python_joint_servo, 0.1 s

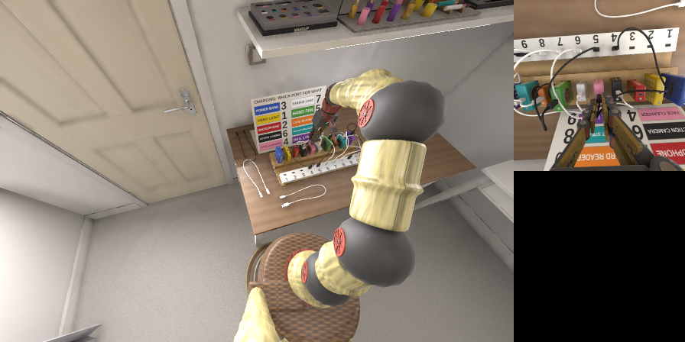R joints 10 12 33 80 2 50 -27, 642 -102 135, 8 2 -100, -26 97 0, 9. Torso joints 122. Base. Camera 43 191 818, 51 0 -86, 1 -100 0
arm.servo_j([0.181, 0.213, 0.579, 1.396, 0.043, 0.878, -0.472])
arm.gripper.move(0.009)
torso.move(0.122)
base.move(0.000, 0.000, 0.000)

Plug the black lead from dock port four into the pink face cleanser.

arm.servo_j([0.181, 0.223, 0.592, 1.400, 0.045, 0.852, -0.475])
arm.gripper.move(0.001)
